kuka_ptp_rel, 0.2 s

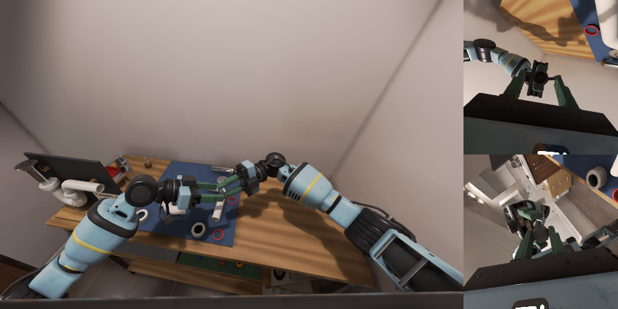R joints 59 21 -57 75 -48 75 23, 419 24 1035, -44 89 -13, -22 -24 -95, 31. L joints 33 33 -31 119 77 -57 -12, 412 43 1038, 24 -89 -39, 88 37 -30, 58. Torso joints 512. Base. Camera 106 -2 1447, 77 -1 -64, -1 -100 0

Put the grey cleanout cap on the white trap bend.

R: PTP_REL {A1 0.00, A2 0.01, A3 0.02, A4 -0.06, A5 0.03, A6 0.06, A7 -0.04}
R: GRIP(0.5)
L: PTP_REL {A1 -0.60, A2 3.25, A3 2.54, A4 1.88, A5 2.94, A6 -1.47, A7 2.79}
